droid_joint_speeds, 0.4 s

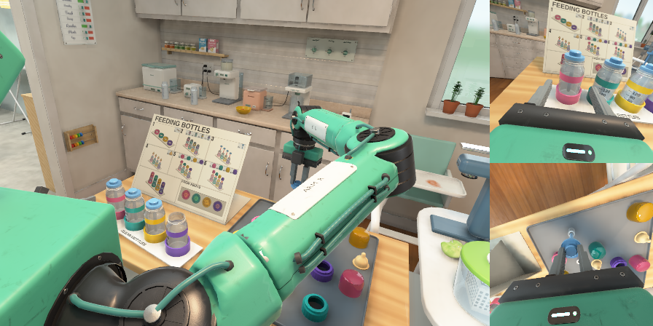R joints 111 42 -119 66 -70 84 -137, 722 -400 155, 0 0 -100, -41 -91 0, 24. L joints 38 63 -70 131 147 41 92, 556 187 72, 91 -40 -9, -41 -91 -1, 76. Torso joints 618. Base. Camera -109 -344 585, 90 13 -42, 17 -98 6

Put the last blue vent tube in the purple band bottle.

[0.28, 0.02, 0.00, 0.44, 0.07, 0.11, 0.38, 0.82, 0.01, 0.00, 0.00, 0.00, 0.01, 0.00, -0.01, 0.31, -0.002, 0.000, 0.000, 0.000]
